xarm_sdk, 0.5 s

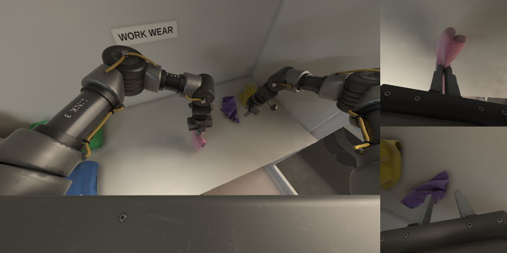R 640 -350 147, 23 10 -97, -93 31 -19, 45. L 465 -45 176, 0 0 -100, 22 -98 0, 6. Base. Head 0 56. Camera 122 0 746, 56 0 -83, 0 -100 0
right.set_servo_cartesian([639.7, -350.4, 147.1, -169.0, 9.3, -106.9])
right.set_gripper_position(344)
left.set_servo_cartesian([465.0, -44.8, 176.0, -180.0, 0.1, 12.6])
left.set_gripper_position(48)
base.move(0.0, 0.0, 0.0)
head.move(-0.1, 56.0)

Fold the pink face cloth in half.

right.set_servo_cartesian([616.2, -327.8, 150.3, -177.6, 24.2, -100.8])
left.set_servo_cartesian([464.8, -45.3, 176.3, -180.0, 0.1, 12.7])
left.set_gripper_position(42)
